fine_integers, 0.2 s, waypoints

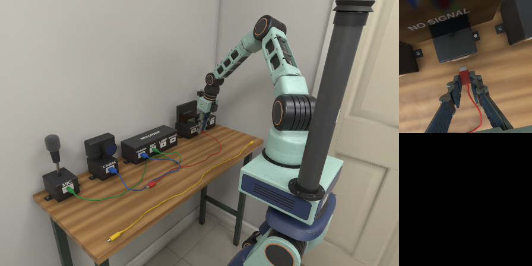R 570 -251 68, 23 0 -97, 0 -100 -1, 20. Base. Camera -203 752 622, 56 -72 -42, -77 -63 4
57037,-25099,6774,-31156,74,-3665,1978,0,0,0

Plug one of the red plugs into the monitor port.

58033,-24961,5974,-31148,103,-3792,1025,0,0,0
